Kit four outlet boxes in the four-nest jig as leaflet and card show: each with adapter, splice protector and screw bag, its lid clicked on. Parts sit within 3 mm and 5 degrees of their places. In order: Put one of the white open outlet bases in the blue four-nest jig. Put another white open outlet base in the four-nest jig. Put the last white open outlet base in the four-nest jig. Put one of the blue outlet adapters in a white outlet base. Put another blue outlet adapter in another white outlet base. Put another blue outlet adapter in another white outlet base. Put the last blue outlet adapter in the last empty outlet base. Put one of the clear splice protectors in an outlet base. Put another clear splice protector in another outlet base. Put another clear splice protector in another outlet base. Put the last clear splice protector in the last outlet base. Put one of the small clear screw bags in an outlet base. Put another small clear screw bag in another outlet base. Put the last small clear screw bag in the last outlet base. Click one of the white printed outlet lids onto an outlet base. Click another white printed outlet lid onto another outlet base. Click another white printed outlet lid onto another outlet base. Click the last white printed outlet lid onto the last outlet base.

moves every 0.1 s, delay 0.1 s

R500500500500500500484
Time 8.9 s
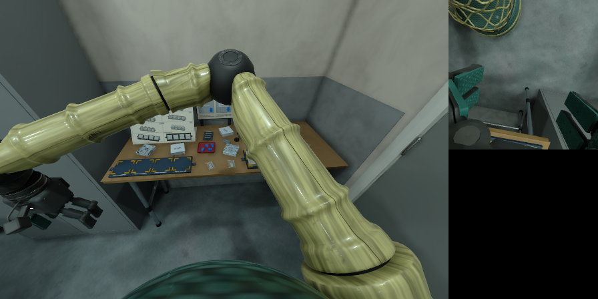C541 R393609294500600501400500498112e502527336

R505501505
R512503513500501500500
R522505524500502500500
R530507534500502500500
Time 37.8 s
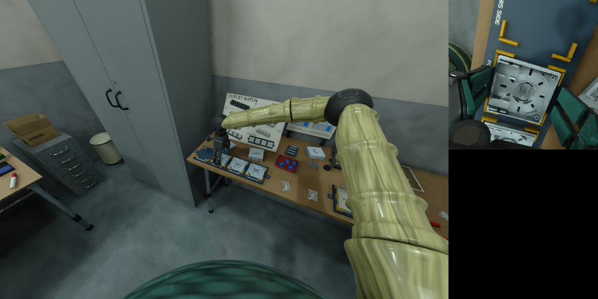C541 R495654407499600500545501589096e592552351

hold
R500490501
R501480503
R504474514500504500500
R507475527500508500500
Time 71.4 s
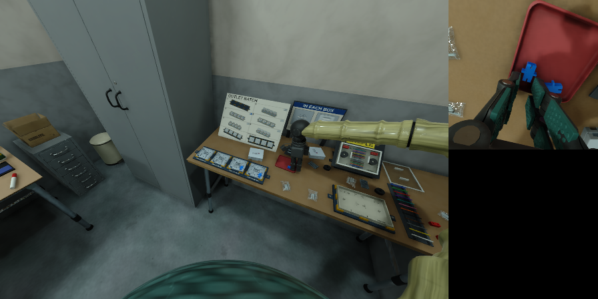C541 R598653387518598490548500588020e657554305

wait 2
R500499500
hold
R500499500500500500490
hold
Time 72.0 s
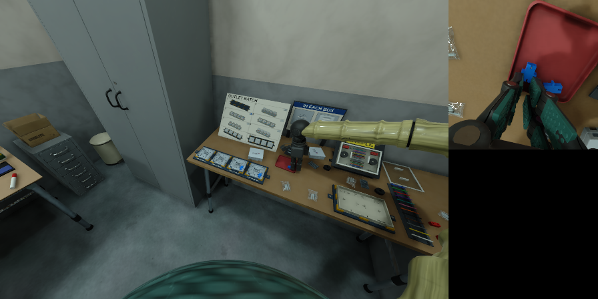C541 R598653387518598490548500588012e657554305

hold
hold
hold
R497488500
R494476500500498500500
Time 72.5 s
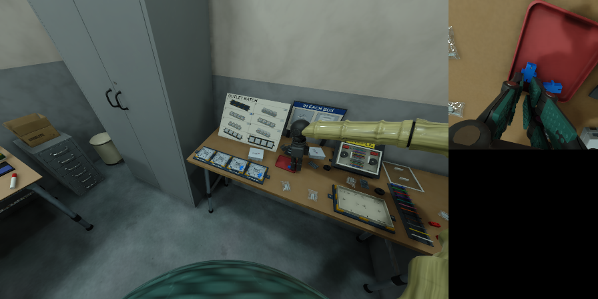C541 R598651387518598490548500588012e657553304

R482471502500492500500e495490503
R469474505500485500500e489490511
R461481507500482500500
R459489507500481500500
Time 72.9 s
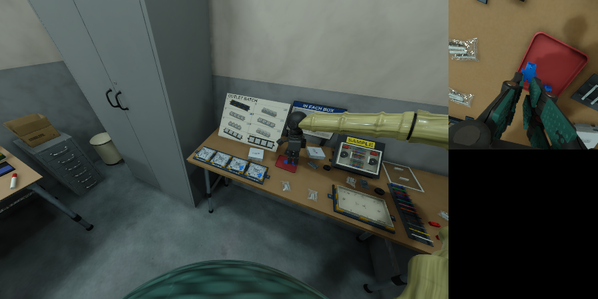C541 R587641389519598493531500595012e653548308

R460495506500481500500
R460498506500481500500
R460500507500481500500
R460500507500481500500
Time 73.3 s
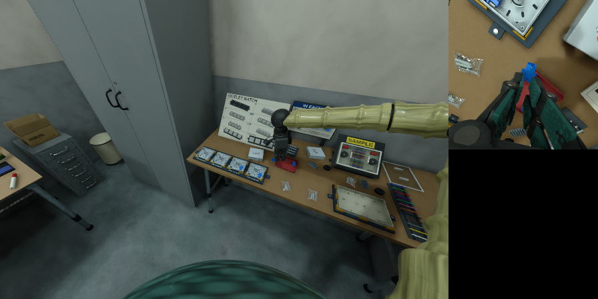C541 R570640392521598499503500600012e643545318

R460500506500481501500e478499520
R459500506500481501500e479500519
R460500506500481501500e477499519
R459499507501481500500e476498519
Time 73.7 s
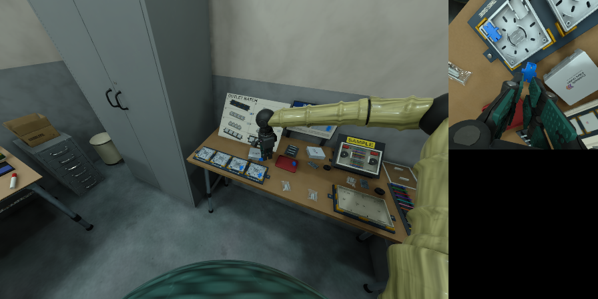C541 R552639395520598505474501597012e633544326

R460500506501481500500
R460500506500481501500
R460499507500481501500
R460499507500481500500
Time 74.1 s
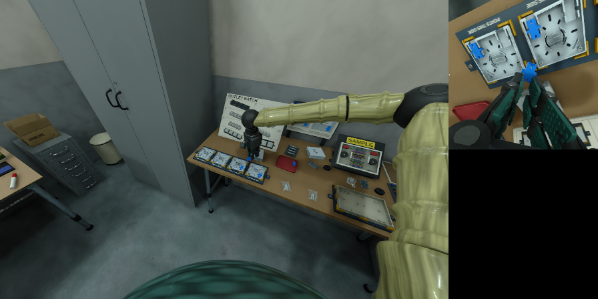C541 R535640398518598510448501586012e622543334

R460500506500481500500
R459500506500481501500
R460501506501481501500
R460502506501481500500e476506514
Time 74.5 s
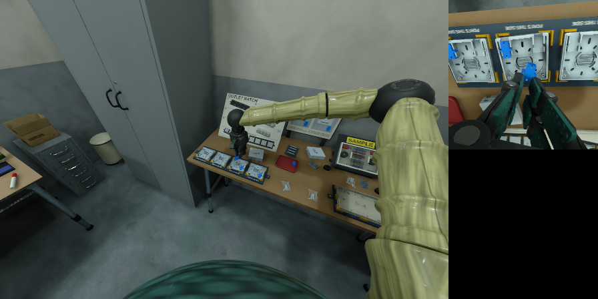C541 R518640400514598515426501567012e610543341

R460505506501481500500
R463510506500482500500
R471515504500487501500
R482516503500492501500
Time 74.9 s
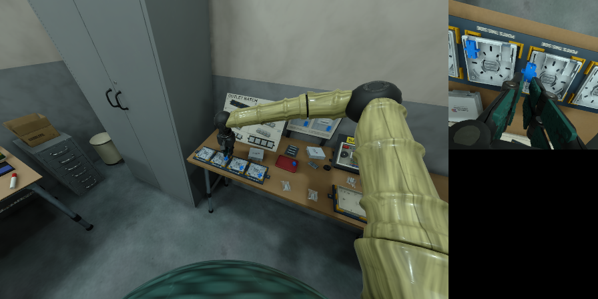C541 R503644403511598518412501547012e600547347

R492511501
hold
hold
hold
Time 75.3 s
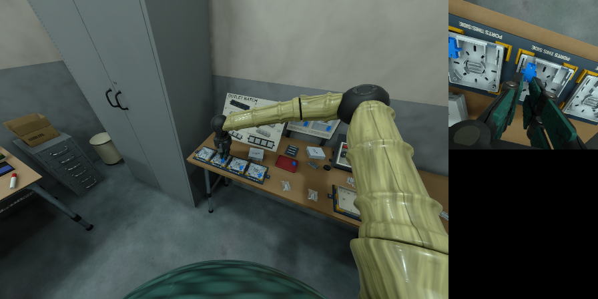C541 R500647403510598518410501544012e598548348

R501504500
R501507499
R501508499
R500507499
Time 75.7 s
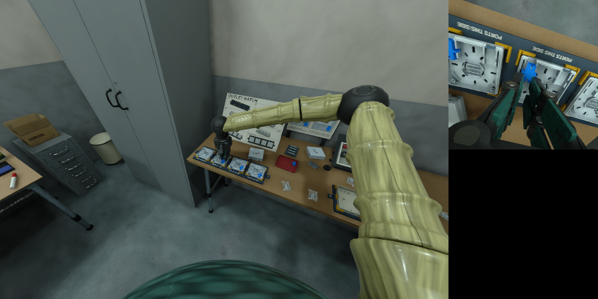C541 R501649403510598518410500544012e598550348

hold
R500501500
hold
hold
R500500500500500500510
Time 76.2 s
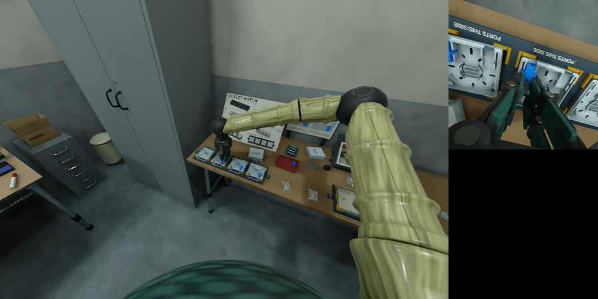C541 R501650403509598518410500544012e598550348

R500500500500500500505
hold
hold
hold
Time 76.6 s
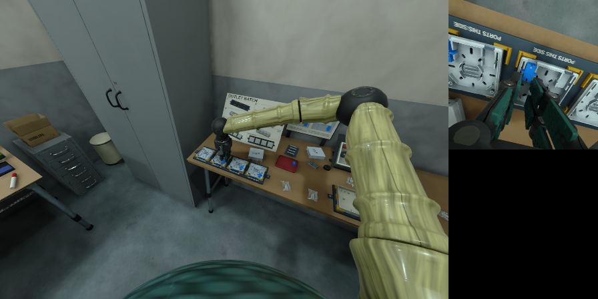C541 R501650403509598518410500544017e598550348

hold
R502489500
R506478500
R522474500500499500500
R538479499500497500503
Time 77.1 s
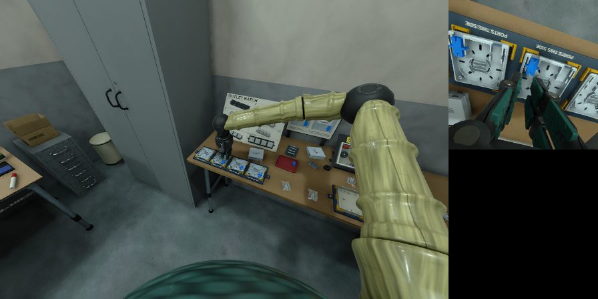C541 R505643403510598518410501544017e603546346

R549487500500497500500
R552493501500497500500e545502477
R553497501500497500500
R554500500500497500500
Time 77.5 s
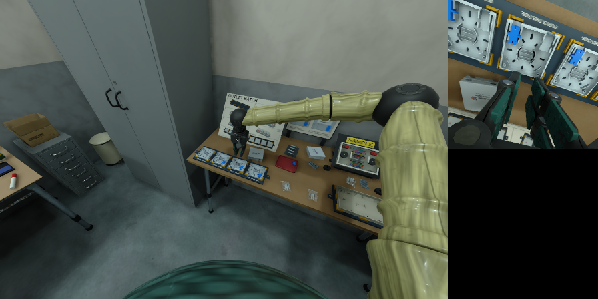C541 R527639403508598519408500539020e622546335

R554500500500497500500
R554499500500496499500
R553499500500496499500
R554500501500497500500e535508471
